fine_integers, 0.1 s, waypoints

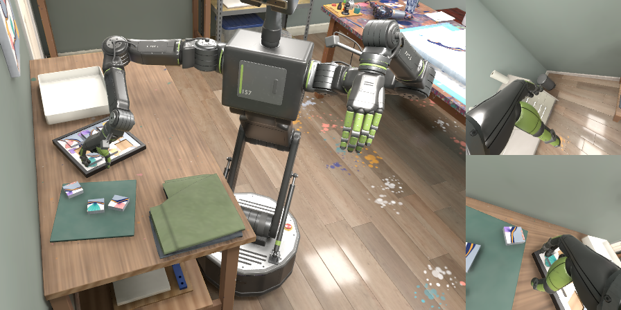R 411 -486 867, 0 -1 -100, 14 -99 1, 57, tips 15 11 124, 24 82 126, 7 83 126, -10 40 66, -21 39 59. L 499 298 1294, 0 0 -100, -100 0 0, 96, tips 15 12 123, 21 -106 124, 4 -106 125, -13 -107 122, -28 -104 102. Base. Camera 1339 241 1871, -74 -19 -65, -30 95 6
41143,-48609,86736,31269,2161,31,5676,1533,1074,12437,2411,8228,12564,679,8271,12572,-997,4024,6586,-2143,3865,5912,49855,29751,129421,22212,-22199,-36,9600,1508,1200,12308,2109,-10565,12424,399,-10618,12530,-1253,-10691,12154,-2812,-10436,10222,0,0,0

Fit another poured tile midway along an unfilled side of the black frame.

50653,-43824,86632,30885,6011,137,5697,1581,1091,12436,2409,8246,12564,673,8211,12579,-1002,4038,6574,-2072,3873,5832,49824,29734,129440,22209,-22198,-7,9600,1508,1200,12308,2109,-10565,12424,399,-10618,12530,-1253,-10691,12154,-2812,-10436,10222,-25,2,-2
